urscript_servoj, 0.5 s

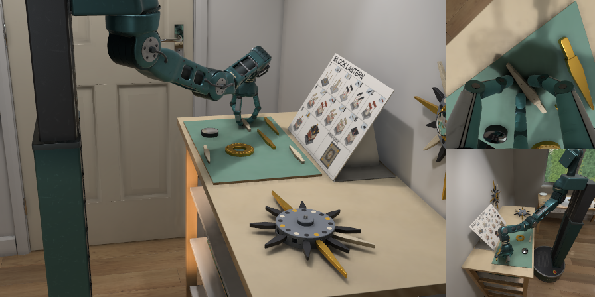R joints -41 56 48 38 -91 110, 478 431 23, 1 0 -100, 43 -90 1, 29, tips 0 -23 152, 20 11 153, -20 11 152. Torso joints 619. Base. Camera -35 -1490 742, 21 90 -39, 98 -22 2
servoj([-0.7110, 0.9698, 0.8305, 0.6636, -1.5804, 1.9171])
rq_move(205)
set_thumb([0.000, -0.023, 0.152])
set_index([0.020, 0.011, 0.153])
set_middle([-0.020, 0.011, 0.152])
set_torso([0.619])
set_base([0.000, 0.000, 0.0000])

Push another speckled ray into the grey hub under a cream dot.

servoj([-0.7112, 0.9704, 0.8213, 0.6632, -1.5745, 1.9126])
rq_move(225)
set_thumb([0.000, -0.016, 0.152])
set_index([0.014, 0.007, 0.153])
set_middle([-0.014, 0.009, 0.152])
set_base([0.000, 0.000, 0.0003])
